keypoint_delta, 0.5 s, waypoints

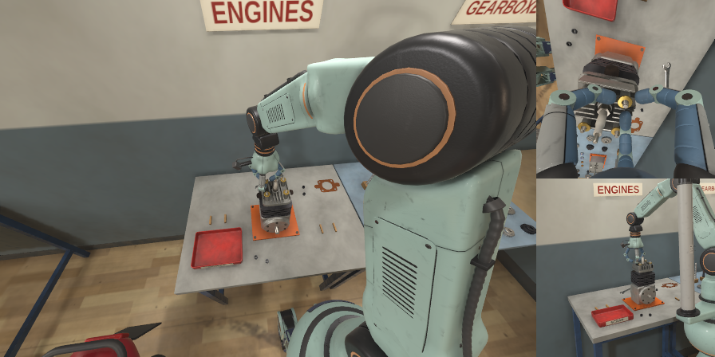R -10 498 403, -1 100 0, 17 0 98, 30, tips 0 -23 132, 20 11 133, -20 11 132. Base. Head -8 50. Camera 744, 0 77 64, 100 0 0

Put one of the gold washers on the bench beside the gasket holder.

R500500500503500513497500487t500506500i493496500m506497500 E501497
